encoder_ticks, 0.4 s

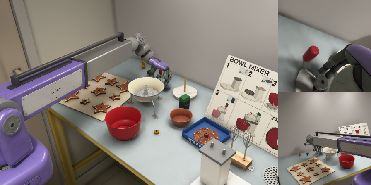R joints -15 81 295 -39 -78 62, 837 99 882, -21 -18 -96, 71 -71 -3, 33, tips 15 23 122, 24 71 123, 6 71 123, -9 31 78, -18 32 70. Torso joints 698. Base. Camera -107 -759 1683, 57 61 -56, 71 -71 -5
1874,2974,295,1604,1164,2754,33,15,23,122,24,71,123,6,71,123,-9,31,78,-18,32,70,698,0,0,2048

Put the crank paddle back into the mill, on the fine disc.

1874,2974,296,1604,1164,2754,27,15,27,122,24,67,123,6,67,123,-9,31,77,-18,32,70,698,0,0,2048
